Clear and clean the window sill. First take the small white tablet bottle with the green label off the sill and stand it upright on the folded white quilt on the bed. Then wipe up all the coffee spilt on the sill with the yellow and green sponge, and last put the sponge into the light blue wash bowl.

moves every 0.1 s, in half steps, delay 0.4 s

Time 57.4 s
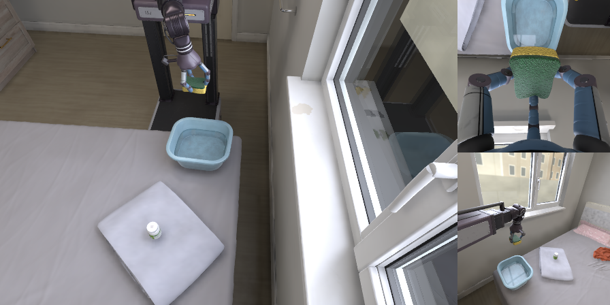C552 R472677475518598501553489584059t500463647i532519647m467519647e455617498

R500544500t500503499i496497499m504498499e499544498
R500552500t500503499m503498499e502550499
R500560500i496498499e502554499
R500566500t500503499i497498499m503498499e502558499
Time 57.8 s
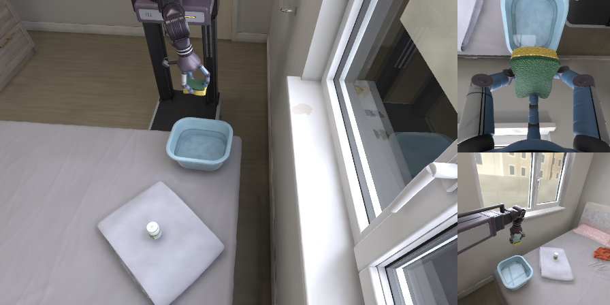C552 R472680475518598501553489584053t500466647i530518647m470517647e455619498

R500570500e503558498
R500570500e502558499
R500570500e502558499
R500572500e502558499
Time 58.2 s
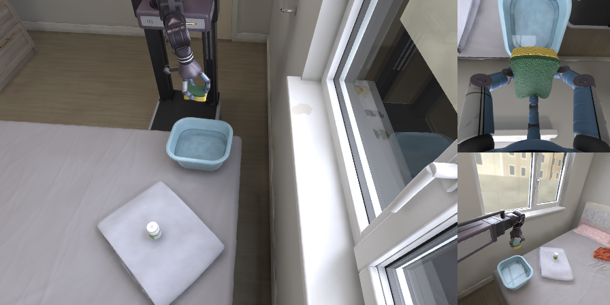C552 R472689475518598501553490584056t500464647i531518647m469518647e455627498

R500570500e499558498
R500572500e502558499
R500572500m504498499e499558498
R500572500e499558498
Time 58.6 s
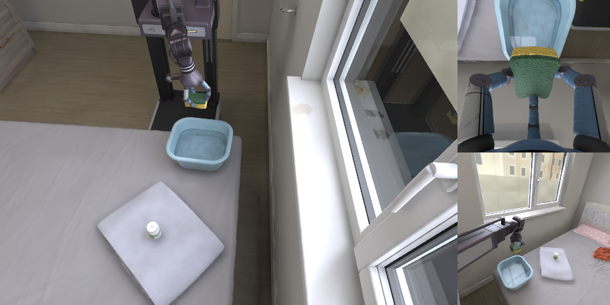C552 R472699475517599501554490584058t500463647i532519647m468518647e455637498

R500572500e499558498
R500572500e499558498
R500570500e499558498
R500570500e499558498
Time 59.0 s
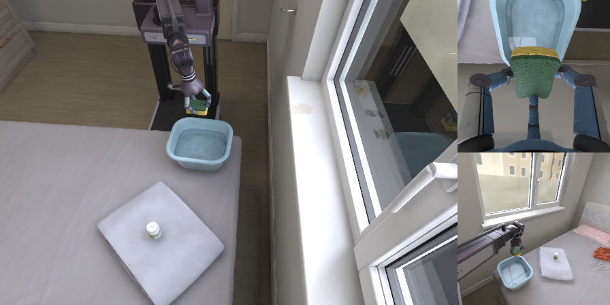C552 R472709475517599501554490584058t500463647i532519647m468519647e455647498

R500570500e499558498
R500572500e499558498
R498572501e501558497
R498570501e499558498
